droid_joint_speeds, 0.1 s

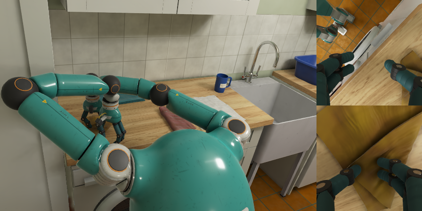R joints 131 2 -87 34 -75 91 -3, 541 161 25, 4 -5 -100, -47 -88 3, 26, tips 0 -22 146, 12 21 147, -12 21 147. L joints 149 76 -100 132 -60 78 114, 345 150 91, -1 0 -100, 82 57 0, 50, tips 0 34 146, 12 -33 146, -12 -33 146. Torso joints 400. Camera -459 416 738, 75 -44 -49, -45 -89 10

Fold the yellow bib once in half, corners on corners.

[-0.02, 0.00, -0.01, 0.02, -0.01, -0.02, 0.01, 0.79, 0.000, 0.000, 0.000, 0.000, 0.000, 0.000, 0.000, 0.000, 0.000, 0.00, 0.00, 0.00, 0.00, 0.00, 0.00, 0.00, 0.60, 0.000, 0.000, 0.000, 0.000, 0.000, 0.000, 0.000, 0.000, 0.000, 0.000]
